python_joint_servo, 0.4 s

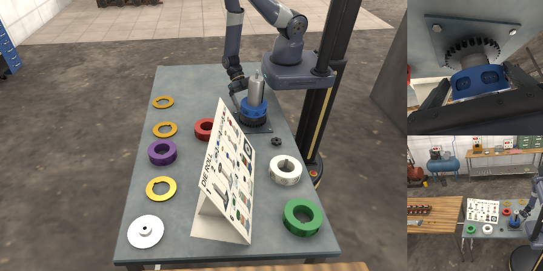R joints -14 61 115 73 48 6, 276 216 85, -33 65 -68, -89 -45 0, 107. Torso joints 575. Base. Camera 495 1277 815, 0 -76 -65, -100 3 -4
arm.servo_j([-0.242, 1.057, 2.010, 1.278, 0.836, 0.101])
arm.gripper.move(0.107)
torso.move(0.575)
base.move(0.000, 0.000, 0.000)

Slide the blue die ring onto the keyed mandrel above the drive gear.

arm.servo_j([-0.257, 1.175, 1.962, 1.367, 0.820, 0.005])
arm.gripper.move(0.100)
